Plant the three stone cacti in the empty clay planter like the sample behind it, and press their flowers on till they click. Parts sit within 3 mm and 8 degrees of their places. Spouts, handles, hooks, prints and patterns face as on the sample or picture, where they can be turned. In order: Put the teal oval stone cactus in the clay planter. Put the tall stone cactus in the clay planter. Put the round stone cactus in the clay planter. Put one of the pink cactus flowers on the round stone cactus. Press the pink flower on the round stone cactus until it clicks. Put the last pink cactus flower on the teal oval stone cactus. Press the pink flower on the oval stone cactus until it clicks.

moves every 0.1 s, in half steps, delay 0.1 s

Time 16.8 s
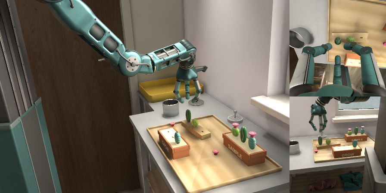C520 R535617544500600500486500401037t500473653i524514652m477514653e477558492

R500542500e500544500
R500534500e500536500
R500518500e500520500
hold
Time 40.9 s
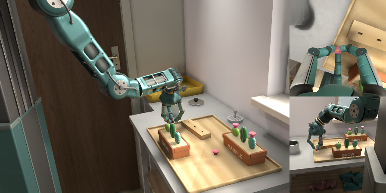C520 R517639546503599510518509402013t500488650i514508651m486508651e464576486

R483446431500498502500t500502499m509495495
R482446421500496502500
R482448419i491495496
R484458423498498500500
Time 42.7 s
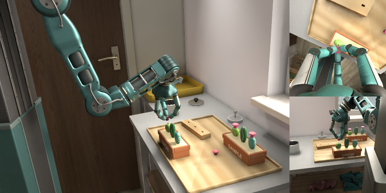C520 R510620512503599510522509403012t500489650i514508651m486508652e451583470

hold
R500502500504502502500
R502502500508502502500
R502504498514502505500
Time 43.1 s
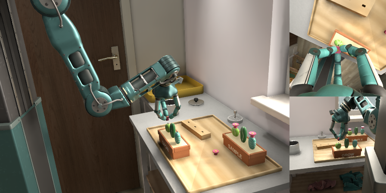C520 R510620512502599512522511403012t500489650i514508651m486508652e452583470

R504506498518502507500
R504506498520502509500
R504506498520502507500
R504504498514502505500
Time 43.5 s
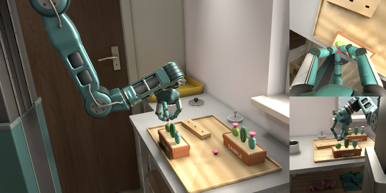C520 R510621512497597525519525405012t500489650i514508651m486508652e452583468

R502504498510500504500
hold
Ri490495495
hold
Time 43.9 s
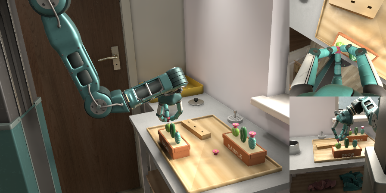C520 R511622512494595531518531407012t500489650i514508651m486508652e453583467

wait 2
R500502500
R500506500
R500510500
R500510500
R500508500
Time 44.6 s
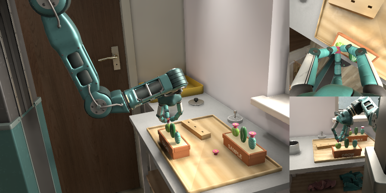C520 R511623512495595531519531407012t500489650i514508651m486508652e452583467

R500508500
R500506500
hold
hold
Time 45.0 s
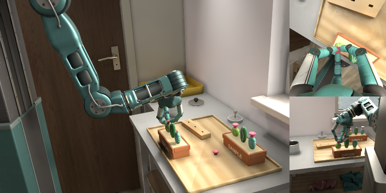C520 R511624512494595531518531407012t500489650i514508651m486508652e452583467

Rt500501500i495497498m505497498
R500502500t500501500i499500500m501500500
Rt500499500i501500500m499500500
Rt500498500i501501500m499501500
Rt500497500i502501499m498501499
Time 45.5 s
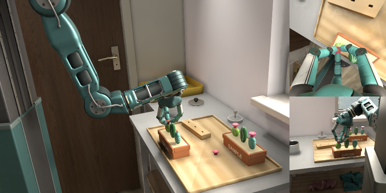C520 R511624512495595531519531407014t500489650i515508652m485509652e452583467

Rt500496500m498501499
Rm498501500
Rt500497500
R500498500498500500500t500499500
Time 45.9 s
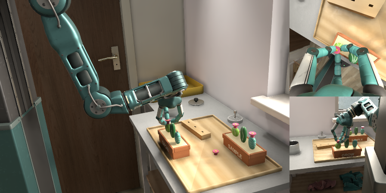C520 R511625512495595531518531407019t500485650i516509651m483510651e452583467

R500496502492500498500
R500492504482500495500t500497502i501501501
R500490506472500495500t500496502i502501501m499501500
R500490508466500494500t500496502m499501501
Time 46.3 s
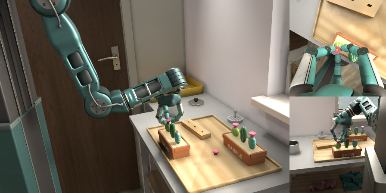C520 R511624512496597524519525405021t500483650i517510651m483510652e452583468

R498492508466500494500t500497501
R498494506474500497500
R500496502488500497500
hold
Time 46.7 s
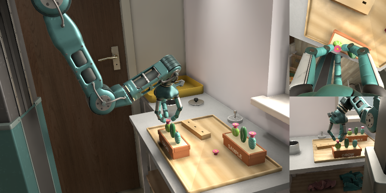C520 R510622513500600501519501402026t500479652i518510652m481511653e454582472

R500500498500500500500
hold
R500498500t500504501i497498501m505497500
hold
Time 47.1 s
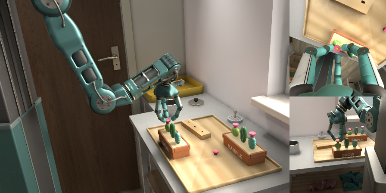C520 R511622512500600500519500402026t500479652i518510652m481511653e454582473

R500496500t500505500i496498500m505497500
R500496500t500506500i495497500m505497500
R500496500t500506500i495497500m505497500
Rt500505500i495497500m505497500
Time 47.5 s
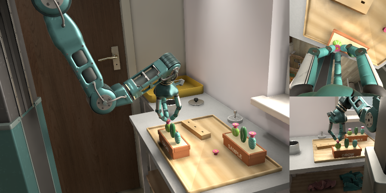C520 R511621513500600500519500402014t500485653i514508653m487508653e454582473

Rt500503498i497498498m504498498
Rt500506497i492496496m508496496
R500504500t500501500i499499500m501500500
R500506500
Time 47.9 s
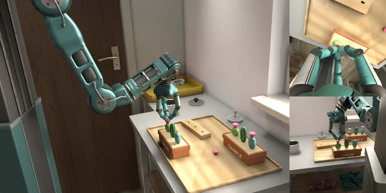C520 R511621513500600500519500402001t500491651i508505651m493504651e454582473

R500510500
R500512500
R500516500
R500520500m499501500
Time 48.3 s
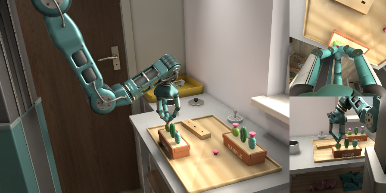C520 R511622513500600500519500402002t500490652i508505652m492504652e454582473

R500522500m499501501
R500522500
Rt500499501i500500501m498501501
Rm498501502
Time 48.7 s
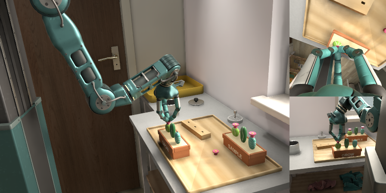C520 R511623513501600501519501402002t500491652i508505652m492504652e454582473

hold
R498516498t500492501i507504501m491505502
R498504498t500484501i513508501m485509502
R502494498t500479501i518510501m480512501
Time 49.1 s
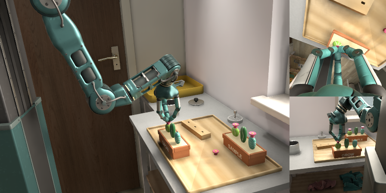C520 R511623513501600501520500402002t500490652i508505652m492505651e454582473

R508486494500502500500t500488500i514508501m482511501
R521478483500506500500t500498500i504502500m494504500
R540470466500512500500t500503500i498499500m502499500
R560476453500516500500m506497500
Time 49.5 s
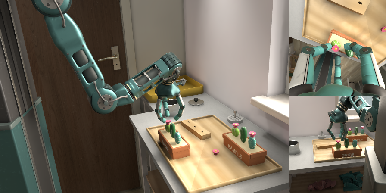C520 R513620511500600500518500402041t500472653i524514653m473516653e456582472

R573494446500520500500
R579518442500522500500t500501500
R579540442500520500500
R577554442498520500500
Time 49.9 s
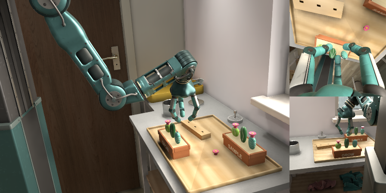C520 R530620498500600501501501400033t500475653i521512653m478513653e468577469

R573562443498520498500
R567562449500518498500
R556556457500514498500
R544546466498512498500
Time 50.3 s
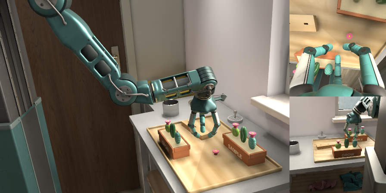C520 R543631488499600500489500401033t500476653i521512653m478512653e476573466

R531534477498510498500
R519520487
R510508494500502498500
R504504498
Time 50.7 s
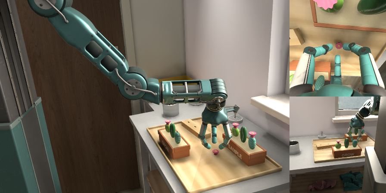C520 R551639482500600500482500402033t500476653i521512653m478512653e483568464

hold
hold
hold
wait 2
R500504500
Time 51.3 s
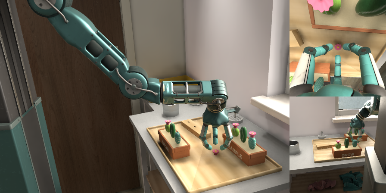C520 R551640482500600500482500402033t500476653i521512653m478512653e483568464

R500508498
R500518498
R500526500
R500522500
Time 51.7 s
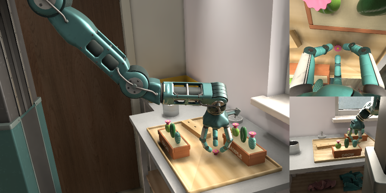C520 R551643482500600500482500402033t500476653i521512653m478512653e485567464

R500512500
hold
R500502500
hold
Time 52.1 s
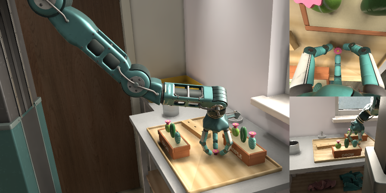C520 R551645482500600500482500402033t500476653i521512653m478512653e485566464

hold
Rt500503500i497498500m503498500
Rt500505500i495497500m505497500
Rt500505500
Rt500505500i495497500m505497500
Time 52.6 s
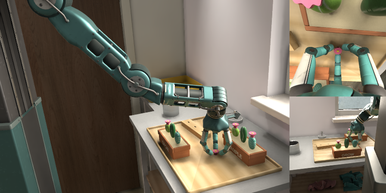C520 R551645482500600500482500402025t500479653i518511653m482511653e485566464

Rt500505500i495497500m505497500
Rt500505500i495497500m505497500
Rt500502499i496498498m504498498
Rt500506497i491495495m509495495
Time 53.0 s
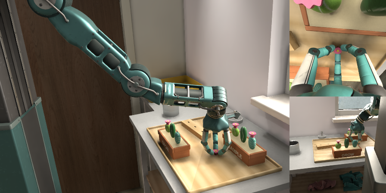C520 R551645482500600500482500402018t500483653i515509654m485509654e485566464

Rt500510494i487492491m514492491
Rt500511494i486492492
hold
R500496500
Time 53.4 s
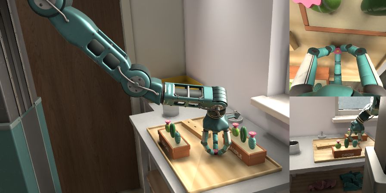C520 R551645482500600500482500402016t500484652i514508652m486508652e485566464

R500492500
R498482500
R492468502500502500500
R476454505500506500500
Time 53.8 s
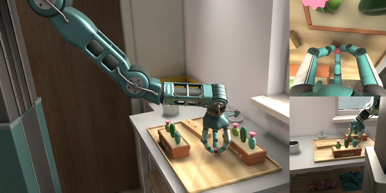C520 R551642482500600500481500402016t500484652i514508652m486508652e484567464

R456444508500512500500
R433440511500516500500
R415440514500520502500
R409442516500522502500
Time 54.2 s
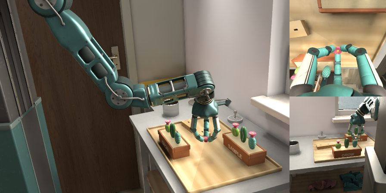C520 R540630483501600500472500404016t500484652i514508652m486508652e471576465

R413444516500522500500
R425454514500520502500
R437468513500518502500
R453482510500512502500
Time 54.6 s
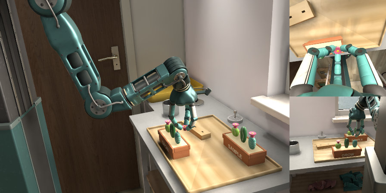C520 R523619486501600500457500410016t500484652i514508652m486508652e454583465

R468492506500508502500
R482498503
R492500502500502500500
hold
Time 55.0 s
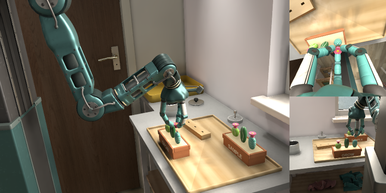C520 R516617487500600500453500412016t500484652i514508652m486508652e447584466

hold
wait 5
R502502500
R504506498
R504508498
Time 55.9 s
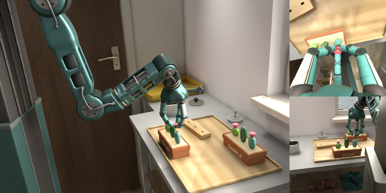C520 R517618488500600500452500412016t500484652i514508652m486508652e447584466

R502508500
R502508500
R500510500
R500510500
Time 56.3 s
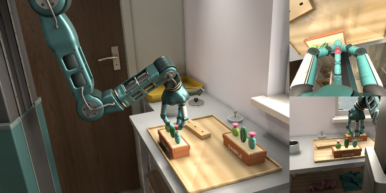C520 R517619487500600500452500412016t500484652i514508652m486508652e447584466

R500508500
R500508500
R500508500
R500506500
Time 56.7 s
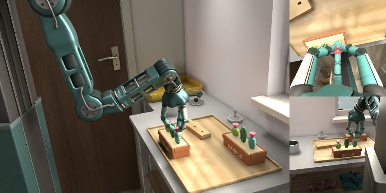C520 R517621487500600500452500412016t500484652i514508652m486508652e446584465

R500504500
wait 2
Rt500505497i493495496m507495496
R500502500t500501500i499500500m501500500
R500498500t500499500i501500500m499500500
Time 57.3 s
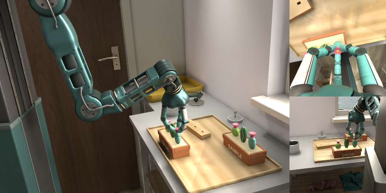C520 R517622487500600500452500412017t500483652i514508652m485508652e446584465

R500494500t500499500i501501500m499501500
R500486500t500498500i502501500m498501500
R502482500t500498500
R502488500
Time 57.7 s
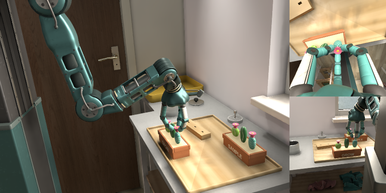C520 R517620487500600499452500412021t500481652i517510653m483510652e446584465

R500496500t500499500i501501500m499501500
Rt500499500
Ri501501500
Rt500502500i497498500m503499500
R500498500t500505500i495497500m504497500
R500496500
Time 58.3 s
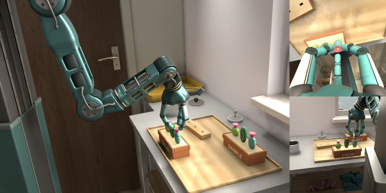C520 R517619487500600500452500412024t500480652i517510653m482510652e447584466

R500496500t500505500i495497500m505497500
R500496500t500504500i495497500m505497500
Rt500504500m505497500
Rt500501500i497499499m502499499
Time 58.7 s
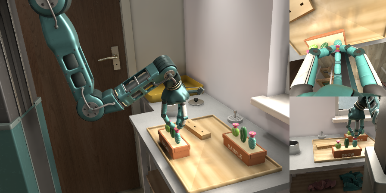C520 R517618487500600500452500412009t500487652i511506653m489506653e447584466

Rt500505498i493496496m506496496
R500502500t500501500i499499499m501499499
R500504500t500504499i495497498m505497498
R500506500t500506497i491495495m509495495
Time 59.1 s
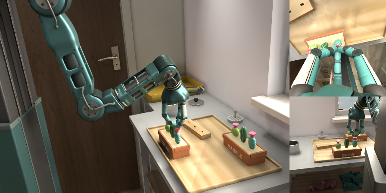C520 R517618487500600500452500412001t500490651i507504651m492504651e447584466

R500510500t500509495i488493493m512493493
R500514500t500499500i500500501m499500500
R500516500t500501500i498499499m501499500
R498520500t500503499i495497497m505497497
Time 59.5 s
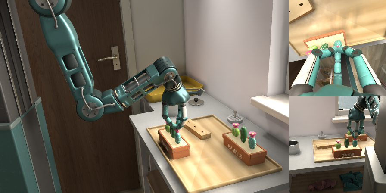C520 R518620487501600500452500412000t500491651i506503651m493504651e447584466

Rt500506497i491495495m509495495
hold
Rt500507497i491495495
R498518498i490494494m509495494
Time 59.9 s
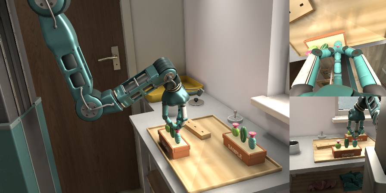C520 R518620488501600500452501412000t500492650i506503650m494504650e447584466

R498516498
R498508498t500496500i500500499m500500499
R498498498t500482502i519511503m481511503
R500494500t500464502i531518502m471517502
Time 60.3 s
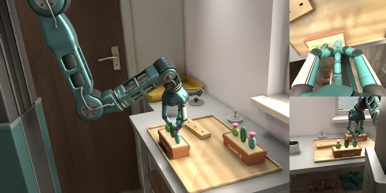C520 R517620487501600500452500412001t500490650i507504650m492504650e447584466

R500488500m469518502
R498472500t500481500i520512500m480511500
R498456500t500493500i510505500m491505500
R500444500
